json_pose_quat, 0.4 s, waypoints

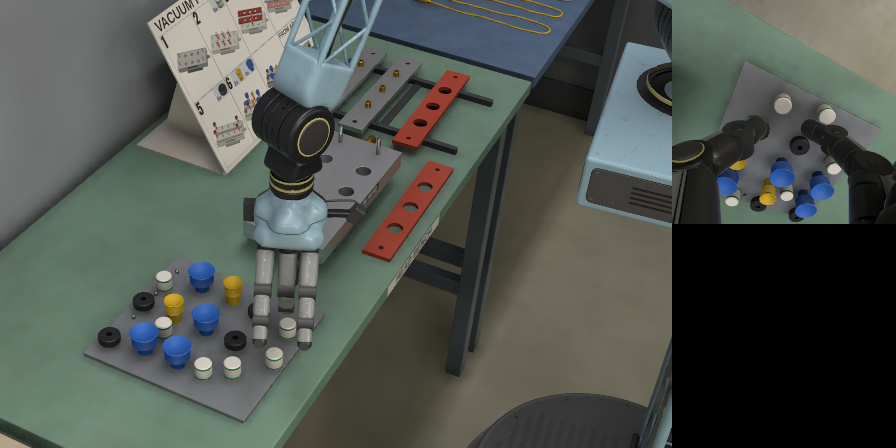R 535 376 93, -2 3 -100, -31 95 3, 34, tips 0 -30 176, 30 125 157, 0 28 178, -30 124 158. Base. Camera 105 1472 1144, 25 -75 -62, -93 -35 5
{"arm": {"position": [0.535, 0.376, 0.093], "rotation": [0.006, 0.159, -0.987, -0.015], "gripper": 0.034, "thumb": [0.000, -0.030, 0.176], "index": [0.030, 0.125, 0.157], "middle": [0.000, 0.028, 0.178], "ring": [-0.030, 0.124, 0.158]}, "base": [0.000, 0.000, 0.000]}

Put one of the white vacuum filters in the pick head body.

{"arm": {"position": [0.535, 0.377, 0.031], "rotation": [0.005, 0.173, -0.985, -0.014], "ring": [-0.030, 0.125, 0.157]}}
